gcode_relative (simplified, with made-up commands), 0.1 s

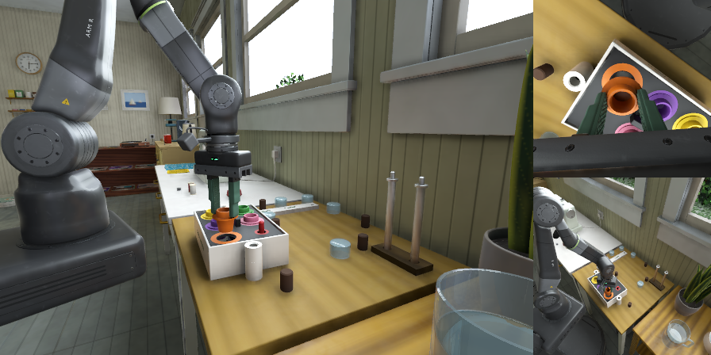R 307 -205 130, 0 0 -100, -33 94 0, 37. Base. Camera 13 -668 298, 65 73 -19, 74 -67 -1

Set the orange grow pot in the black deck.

G91 G1 X0.1 Y-0.2 Z-3.2 A0.0 B0.0 C0.0 S32.7
